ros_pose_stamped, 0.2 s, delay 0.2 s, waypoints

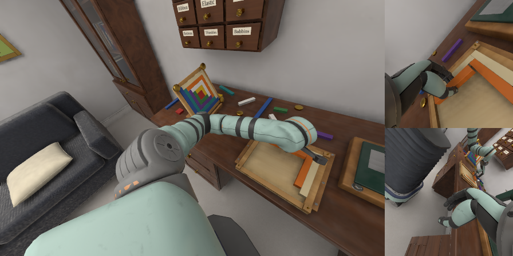R 399 -368 77, -1 0 -100, 1 100 0, 26, tips 13 20 104, 20 59 105, 6 59 105. L 525 189 48, 0 0 -100, -94 -35 -1, 15, tips 12 -26 104, 19 -53 105, 5 -54 106. Base. Head 63 41. Camera 164 74 521, 17 67 -72, 86 -45 -21
right_pose: {position: {x: 0.3990, y: -0.3677, z: 0.0774}, orientation: {x: -0.003, y: -1.000, z: 0.000, w: 0.003}}
right_gripper: {position: 0.0256}
right_thumb: {thumb_x: 0.0127, thumb_y: 0.0205, thumb_z: 0.1042}
right_index: {index_x: 0.0204, index_y: 0.0589, index_z: 0.1052}
right_middle: {middle_x: 0.0057, middle_y: 0.0585, middle_z: 0.1051}
left_pose: {position: {x: 0.5254, y: 0.1889, z: 0.0484}, orientation: {x: -0.820, y: 0.572, z: -0.001, w: 0.003}}
left_gripper: {position: 0.0146}
left_thumb: {thumb_x: 0.0124, thumb_y: -0.0262, thumb_z: 0.1038}
left_index: {index_x: 0.0193, index_y: -0.0531, index_z: 0.1054}
left_middle: {middle_x: 0.0052, middle_y: -0.0538, middle_z: 0.1058}
base: {forward: 0.0000, left: 0.0000, turn_left: 0.000}
head: {pan: 1.099, tilt: 0.722}

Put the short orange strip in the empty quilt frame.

right_pose: {position: {x: 0.3993, y: -0.3680, z: 0.0773}, orientation: {x: -0.001, y: -1.000, z: 0.006, w: 0.002}}
right_gripper: {position: 0.0249}
right_thumb: {thumb_x: 0.0120, thumb_y: 0.0210, thumb_z: 0.1043}
right_index: {index_x: 0.0203, index_y: 0.0578, index_z: 0.1052}
right_middle: {middle_x: 0.0056, middle_y: 0.0577, middle_z: 0.1051}
left_pose: {position: {x: 0.5249, y: 0.1872, z: 0.0305}, orientation: {x: -0.817, y: 0.577, z: 0.000, w: -0.001}}
left_gripper: {position: 0.0006}
left_thumb: {thumb_x: 0.0147, thumb_y: -0.0400, thumb_z: 0.0987}
left_index: {index_x: 0.0182, index_y: -0.0441, index_z: 0.1025}
left_middle: {middle_x: 0.0050, middle_y: -0.0478, middle_z: 0.1037}
base: {forward: -0.0001, left: -0.0003, turn_left: 0.000}
head: {pan: 1.090, tilt: 0.723}
